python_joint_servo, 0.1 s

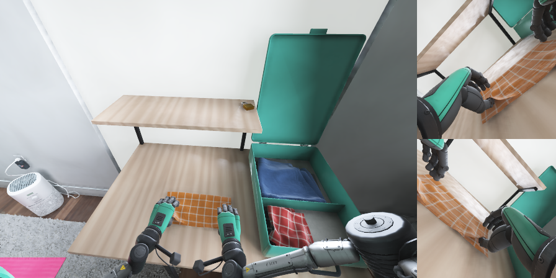R joints 54 21 -124 93 -32 -82 120, 396 -14 33, 58 2 -81, 80 18 58, 28, tips 15 26 124, 21 68 125, 4 68 125, -13 68 122, -27 70 110. L joints -17 35 -30 101 -78 -25 103, 406 187 34, 58 -3 -81, -80 17 -58, 28, tips 15 -25 124, 21 -68 125, 4 -68 125, -13 -69 122, -27 -71 109. Torso joints 366. Base. Head 6 37. Camera 98 9 675, 77 8 -63, 11 -99 0
right.servo_j([0.938, 0.363, -2.166, 1.627, -0.564, -1.439, 2.101])
right.gripper.move(0.028)
right.move_thumb(0.015, 0.026, 0.124)
right.move_index(0.021, 0.068, 0.125)
right.move_middle(0.004, 0.068, 0.125)
right.move_ring(-0.013, 0.068, 0.122)
right.move_little(-0.027, 0.070, 0.110)
left.servo_j([-0.295, 0.613, -0.525, 1.758, -1.362, -0.442, 1.790])
left.gripper.move(0.028)
left.move_thumb(0.015, -0.025, 0.124)
left.move_index(0.021, -0.068, 0.125)
left.move_middle(0.004, -0.068, 0.125)
left.move_ring(-0.013, -0.069, 0.122)
left.move_little(-0.027, -0.071, 0.109)
torso.move(0.366)
base.move(0.000, 0.000, 0.000)
head.move(0.107, 0.653)

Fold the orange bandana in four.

right.servo_j([0.936, 0.368, -2.167, 1.642, -0.568, -1.450, 2.096])
right.gripper.move(0.029)
right.move_thumb(0.015, 0.025, 0.124)
right.move_middle(0.004, 0.069, 0.125)
right.move_ring(-0.013, 0.069, 0.122)
right.move_little(-0.027, 0.071, 0.110)
left.servo_j([-0.316, 0.624, -0.520, 1.778, -1.369, -0.449, 1.797])
left.move_thumb(0.015, -0.026, 0.124)
left.move_middle(0.004, -0.069, 0.125)
left.move_ring(-0.013, -0.070, 0.122)
left.move_little(-0.027, -0.070, 0.109)
head.move(0.108, 0.655)
